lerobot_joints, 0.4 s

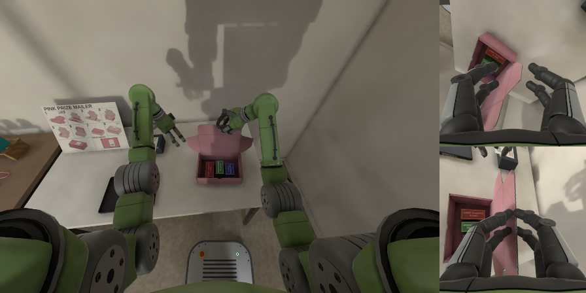R joints -5 1 68 54 71 -114 47, 617 -9 304, 36 58 -73, 90 -1 43, 0, tips 18 -6 147, 18 9 147, -18 9 147, -18 -9 148. L joints 10 16 69 27 81 -150 -86, 589 208 243, 0 -31 -95, 82 54 -18, 52, tips 18 34 147, 18 -34 146, -18 -34 147, -18 34 146. Torso joints 719. Base. Head 0 52. Camera 110 1 798, 61 0 -79, 0 -100 0
{"right_j1.pos": -5.3, "right_j2.pos": 0.8, "right_j3.pos": 68.5, "right_j4.pos": 54.3, "right_j5.pos": 71.1, "right_j6.pos": -114.4, "right_j7.pos": 46.8, "right_grip.pos": 0, "right_thumb_x.pos": 18.5, "right_thumb_y.pos": -5.9, "right_thumb_z.pos": 146.7, "right_index_x.pos": 18.4, "right_index_y.pos": 8.8, "right_index_z.pos": 147.5, "right_middle_x.pos": -18.4, "right_middle_y.pos": 9.0, "right_middle_z.pos": 147.4, "right_ring_x.pos": -18.4, "right_ring_y.pos": -9.4, "right_ring_z.pos": 147.8, "left_j1.pos": 9.9, "left_j2.pos": 15.8, "left_j3.pos": 69.2, "left_j4.pos": 26.9, "left_j5.pos": 81.3, "left_j6.pos": -150.1, "left_j7.pos": -85.6, "left_grip.pos": 41, "left_thumb_x.pos": 18.5, "left_thumb_y.pos": 33.7, "left_thumb_z.pos": 146.8, "left_index_x.pos": 18.4, "left_index_y.pos": -33.8, "left_index_z.pos": 146.5, "left_middle_x.pos": -18.4, "left_middle_y.pos": -33.7, "left_middle_z.pos": 146.5, "left_ring_x.pos": -18.4, "left_ring_y.pos": 33.7, "left_ring_z.pos": 146.5, "t1.pos": 718.9, "forward.pos": 0.0, "left.pos": 0.0, "turn_left.pos": 0.0, "pan.pos": 0.0, "tilt.pos": 52.0}

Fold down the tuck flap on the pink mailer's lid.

{"right_j1.pos": -6.9, "right_j2.pos": -20.5, "right_j3.pos": 69.1, "right_j4.pos": 78.0, "right_j5.pos": 63.1, "right_j6.pos": -102.5, "right_j7.pos": 36.3, "right_grip.pos": 0, "right_thumb_x.pos": 18.5, "right_thumb_y.pos": 8.5, "right_thumb_z.pos": 137.8, "right_index_x.pos": 18.4, "right_index_y.pos": -15.2, "right_index_z.pos": 133.4, "right_middle_x.pos": -18.4, "right_middle_y.pos": -14.4, "right_middle_z.pos": 133.9, "right_ring_x.pos": -18.4, "right_ring_y.pos": 14.8, "right_ring_z.pos": 133.5, "left_j1.pos": 9.8, "left_j2.pos": 15.7, "left_j3.pos": 69.2, "left_j4.pos": 26.9, "left_j5.pos": 81.3, "left_j6.pos": -150.1, "left_j7.pos": -85.6, "left_grip.pos": 41, "left_thumb_x.pos": 18.5, "left_thumb_y.pos": 33.9, "left_thumb_z.pos": 146.9, "left_index_x.pos": 18.4, "left_index_y.pos": -33.7, "left_index_z.pos": 146.5, "left_middle_x.pos": -18.4, "left_middle_y.pos": -34.2, "left_middle_z.pos": 146.6, "left_ring_x.pos": -18.4, "left_ring_y.pos": 34.3, "left_ring_z.pos": 146.5, "t1.pos": 718.7, "forward.pos": -0.2, "left.pos": -0.1, "turn_left.pos": 0.0, "pan.pos": 0.0, "tilt.pos": 52.0}
